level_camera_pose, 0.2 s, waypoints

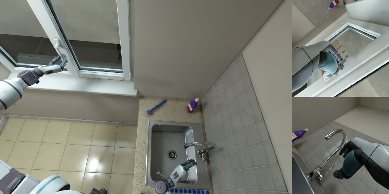R 399 1195 105, 85 41 32, 25 -87 43, 70, tips 22 13 154, 30 104 154, 5 103 155. L -558 901 794, 7 1 100, -99 -11 7, 10, tips 24 -54 150, 31 -85 158, 6 -83 157. Camera 1541, 6 88 48, 100 -7 0
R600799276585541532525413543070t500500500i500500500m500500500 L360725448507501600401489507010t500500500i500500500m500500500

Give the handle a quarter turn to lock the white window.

R599798277586540532525413543070 L360726450505501600400502505012t500503500i500500499m499500500
